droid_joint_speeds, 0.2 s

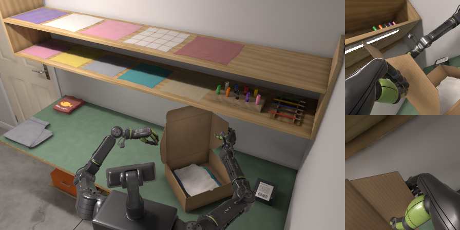R joints 81 32 -80 61 17 -23 136, 796 -183 301, 67 67 -32, 73 -66 16, 65, tips 15 8 124, 21 87 125, 4 89 125, -12 87 121, -28 88 109. L joints 53 39 -25 88 105 -62 -40, 566 143 310, 26 -59 -76, -32 69 -65, 0, tips 14 -42 124, 21 -51 125, 4 -51 125, -13 -51 121, -28 -53 110. Torso joints 437. Base. Camera -574 -351 1384, 77 27 -58, 33 -94 0

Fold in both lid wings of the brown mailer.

[-0.05, 0.01, 0.09, 0.14, -0.13, -0.20, 0.08, 0.37, 0.000, 0.012, 0.000, -0.001, 0.011, 0.002, 0.000, -0.014, 0.000, 0.000, -0.014, 0.000, 0.000, -0.012, -0.002, 0.01, -0.06, -0.05, 0.07, -0.12, 0.10, 0.10, 1.00, 0.000, 0.000, 0.000, 0.000, 0.000, 0.000, 0.000, 0.000, 0.000, 0.000, 0.000, 0.000, 0.000, 0.000, 0.000, 0.000, 0.000, 0.000, 0.00]
